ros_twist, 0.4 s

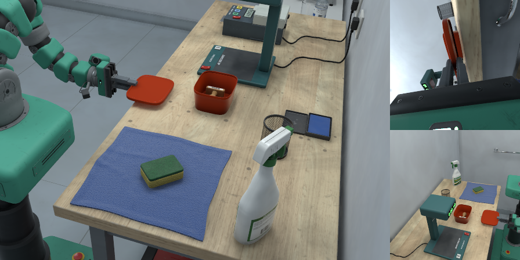R 431 -211 24, 0 -100 -1, 0 1 -100, 9. Camera -662 -714 747, 77 20 -60, 29 -95 6

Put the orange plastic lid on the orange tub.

twist: {linear: {x: 0.008, y: -0.044, z: 0.215}, angular: {x: 0.12, y: 0.01, z: 0.01}}
gripper: {position: 0.007}
